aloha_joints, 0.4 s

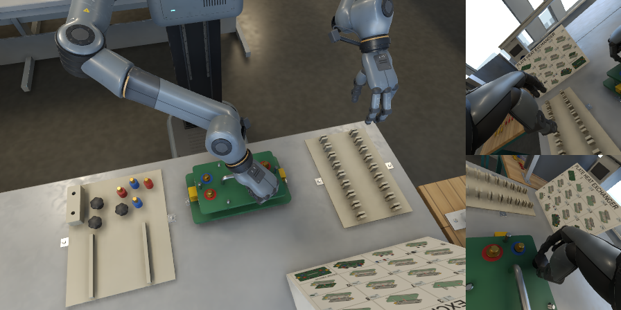R joints 79 34 -89 82 68 -38 32, 659 47 94, -1 -1 -100, 73 68 -1, 11, tips 12 26 123, 25 64 124, 6 44 64, -13 42 57. L joints 34 109 -47 131 50 -37 67, 557 341 240, 18 0 -98, -98 0 -18, 67, tips 16 -5 124, 27 -88 125, 6 -88 125, -13 -40 67. Torso joints 625. Base. Camera 942 -108 803, -50 14 -86, 24 97 2
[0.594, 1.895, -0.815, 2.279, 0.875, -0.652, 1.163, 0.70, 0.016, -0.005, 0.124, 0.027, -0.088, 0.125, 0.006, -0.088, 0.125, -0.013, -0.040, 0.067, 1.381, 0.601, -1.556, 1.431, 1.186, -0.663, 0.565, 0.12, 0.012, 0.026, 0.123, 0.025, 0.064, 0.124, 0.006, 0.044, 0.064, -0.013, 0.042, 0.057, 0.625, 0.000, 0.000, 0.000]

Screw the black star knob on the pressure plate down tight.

[0.593, 1.900, -0.815, 2.283, 0.873, -0.650, 1.167, 0.70, 0.017, -0.005, 0.124, 0.027, -0.088, 0.125, 0.006, -0.088, 0.125, -0.013, -0.040, 0.067, 1.329, 0.487, -1.515, 1.454, 0.755, -1.141, 1.497, 0.00, 0.025, 0.055, 0.113, 0.023, 0.035, 0.112, 0.006, 0.045, 0.063, -0.013, 0.043, 0.056, 0.625, 0.000, 0.000, 0.000]
